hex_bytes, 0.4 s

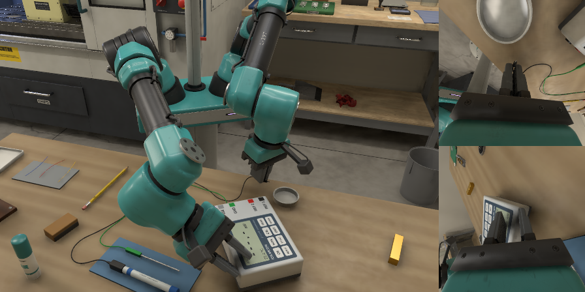R 33 502 413, 75 64 -16, -61 59 -53, 26. L 99 518 678, -12 99 11, -80 -3 -60, 4. Camera 1411, 0 54 84, 100 -1 0

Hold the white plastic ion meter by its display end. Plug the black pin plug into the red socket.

800800800800800800BBE80B7FE92888095D974F0A
